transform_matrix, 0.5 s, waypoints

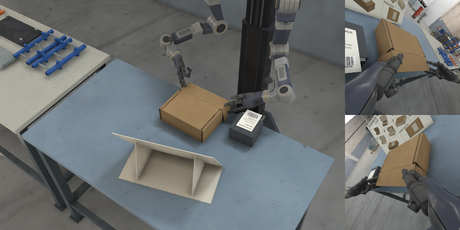R 330 -118 942, -29 92 -26, 92 21 -32, 0, tips 56 103 74, 32 143 96, 6 36 72, -17 146 96, -39 121 88. L 339 136 943, -36 -90 -26, -91 27 32, 0, tips 57 -103 74, 31 -141 100, 6 -36 73, -18 -145 97, -40 -123 86. Base. Camera 1564 762 2284, -51 -44 -74, -59 80 -7
right matrix: 0.243 0.924 -0.294 0.330 0.330 0.206 0.921 -0.118 0.912 -0.321 -0.255 0.942; gripper: 0.000; thumb: 0.056 0.103 0.074; index: 0.032 0.143 0.096; middle: 0.006 0.036 0.072; ring: -0.017 0.146 0.096; little: -0.039 0.121 0.088
left matrix: 0.216 -0.909 -0.357 0.339 -0.349 0.269 -0.897 0.136 0.912 0.319 -0.259 0.943; gripper: 0.000; thumb: 0.057 -0.103 0.074; index: 0.031 -0.141 0.100; middle: 0.006 -0.036 0.073; ring: -0.018 -0.145 0.097; little: -0.040 -0.123 0.086
base: 0.000 0.000 0.000

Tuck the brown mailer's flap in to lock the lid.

right matrix: 0.259 0.915 -0.309 0.331 0.331 0.216 0.918 -0.103 0.907 -0.340 -0.247 0.939; thumb: 0.056 0.103 0.075; index: 0.026 0.143 0.097; ring: -0.016 0.145 0.097; little: -0.039 0.122 0.087
left matrix: 0.231 -0.901 -0.368 0.339 -0.351 0.275 -0.895 0.122 0.907 0.336 -0.253 0.939; thumb: 0.058 -0.103 0.074; index: 0.026 -0.142 0.098; ring: -0.018 -0.145 0.096; little: -0.040 -0.122 0.086
